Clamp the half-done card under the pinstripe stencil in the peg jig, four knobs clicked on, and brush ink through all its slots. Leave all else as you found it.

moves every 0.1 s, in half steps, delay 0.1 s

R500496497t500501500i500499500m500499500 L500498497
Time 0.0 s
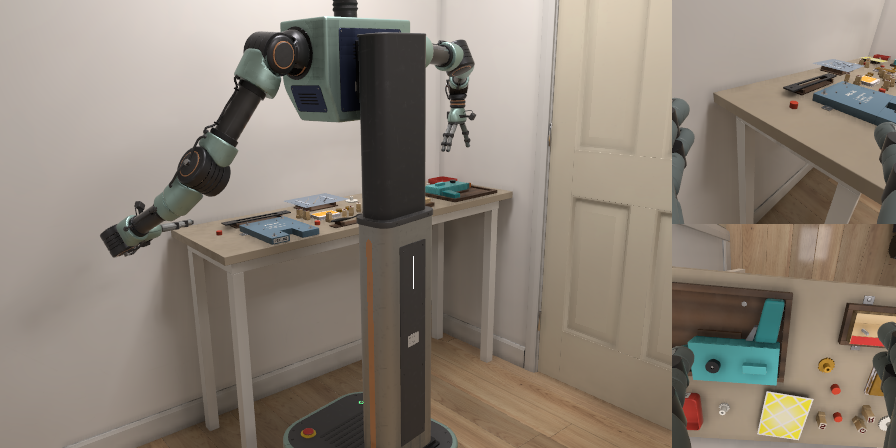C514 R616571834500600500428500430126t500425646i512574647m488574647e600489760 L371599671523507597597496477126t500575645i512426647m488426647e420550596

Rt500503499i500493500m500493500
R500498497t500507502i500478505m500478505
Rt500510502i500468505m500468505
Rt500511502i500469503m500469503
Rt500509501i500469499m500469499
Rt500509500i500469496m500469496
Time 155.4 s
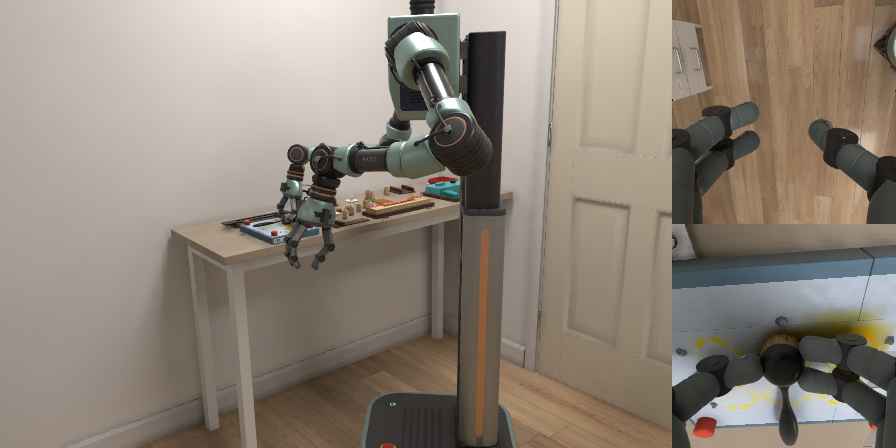C514 R452620745478596483558499419021t500479629i512517630m488516630e543559738 L479600573473596489583529548035t500527646i512474647m488475646e559530533

R472502554
R463502520
R457502483
R453502465
R452502461
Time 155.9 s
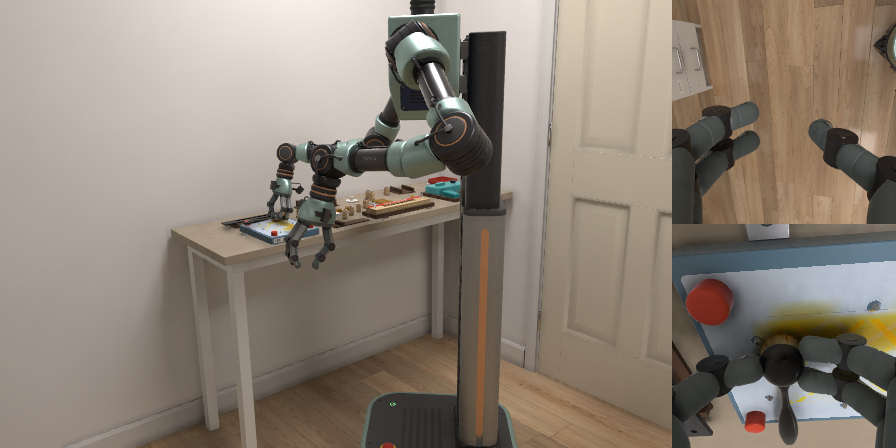C514 R442620752478596483558499419021t500479629i512517630m488516630e531554741 L479599573473596489583529548035t500527646i512474647m488475646e559530533

R452502461
R459502462
R493502459
R529502456
R548502452
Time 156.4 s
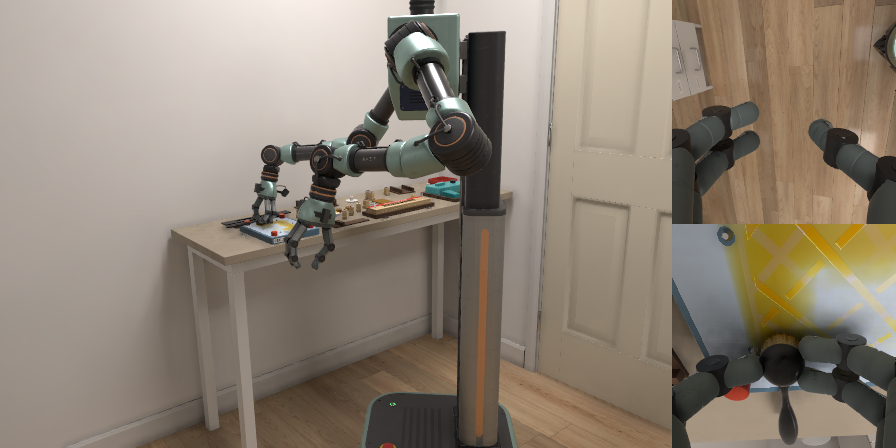C514 R431620742477596483558500419021t500479629i512517630m488516630e521552733 L479600573473596489583529548035t500527646i512474647m488475646e559530533

R548502452
R542502449
R536502446
R534502443
R535502447
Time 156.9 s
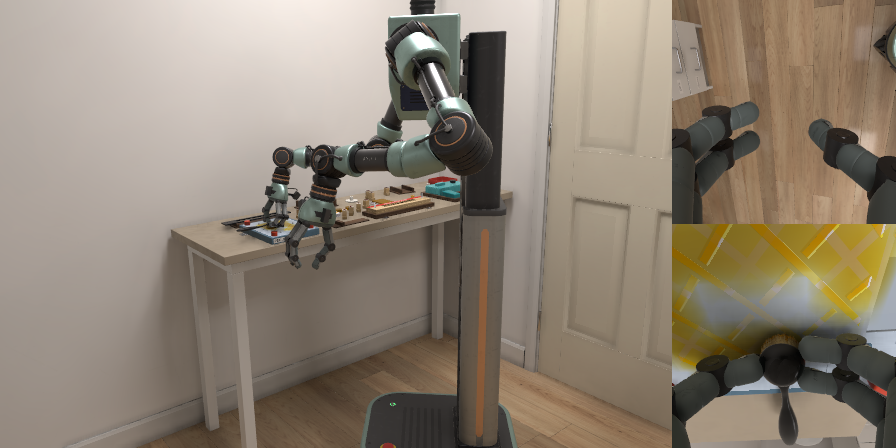C514 R442620728477596483558500419020t500479629i512517630m488516630e534559725 L480600573473596489583529548035t500527646i512474647m488475646e559530533

R544502481
R552502518
R555502538
R550502544
R517502551
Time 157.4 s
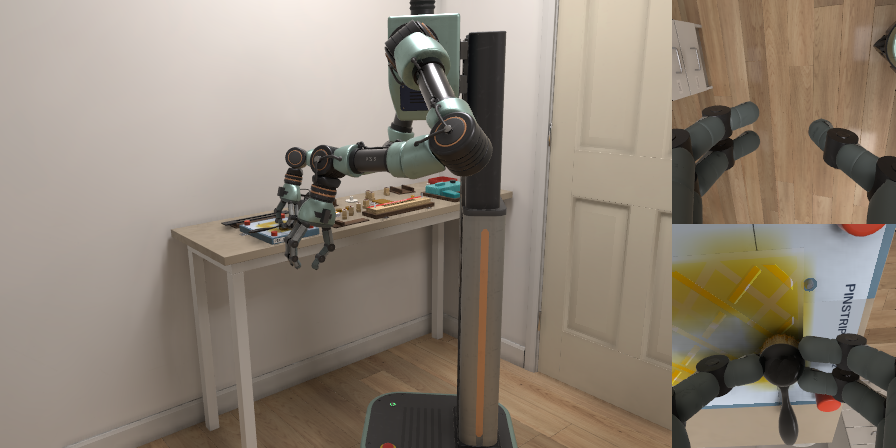C514 R454620726477596483558500419020t500479629i512517630m488516630e545563724 L479600573473596489583529548035t500527646i512474647m488475646e559530533

R482502555
R462502558
R458502560
R461502560
R462502555
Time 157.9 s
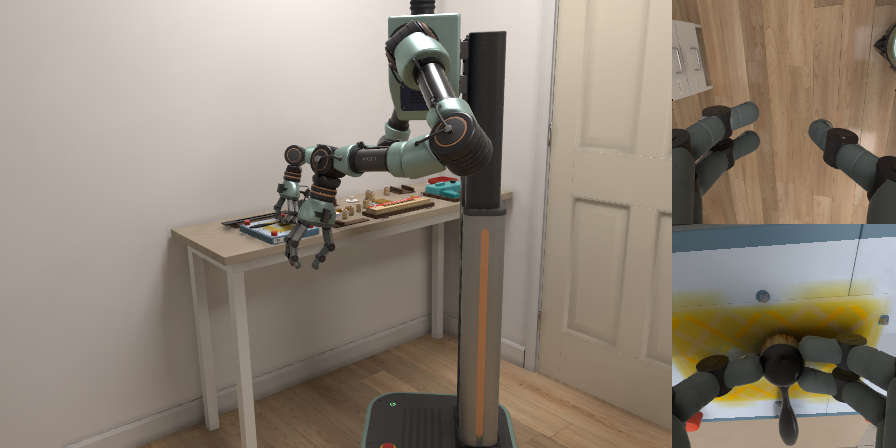C514 R449620740478596483558499419021t500479629i512517630m488516630e540560735 L479600573473596489583529548035t500527646i512474647m488475646e559530533

R466502528
R475502494
R498502470
R524502456
R535502453
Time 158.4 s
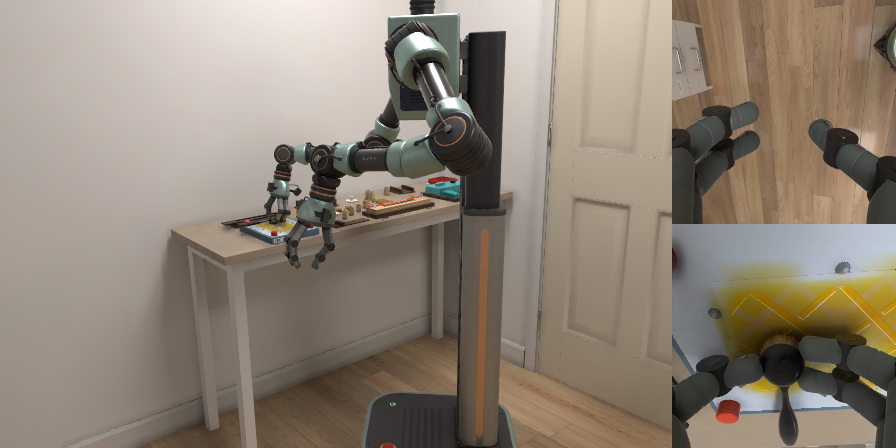C514 R442620744477596483558499419020t500479629i512517630m488516630e532557736 L479600573473596489583529548035t500527646i512474647m488475646e559530533

R538502453
R537502455
R532502456
R511502463
R486502477
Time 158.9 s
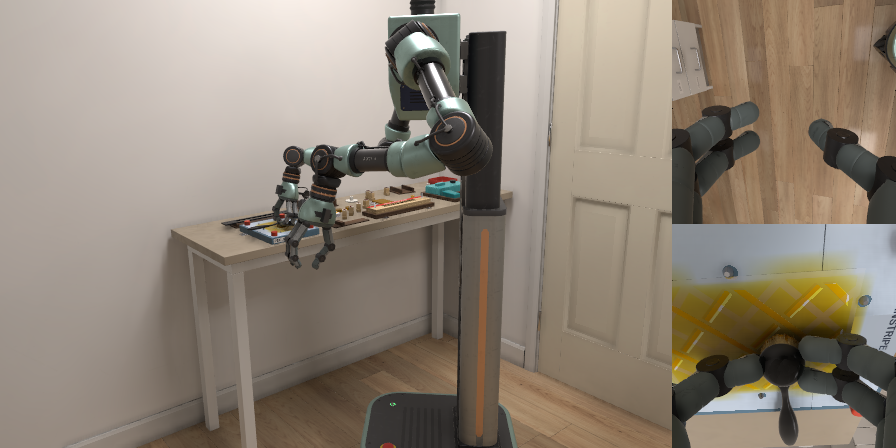C514 R451620732477596484558500419020t500479629i512517630m488516630e542561728 L480600573473596489583529548035t500527646i512474647m488475646e559530533

R470502510
R462502541
R459502558
R461502560
R462502561
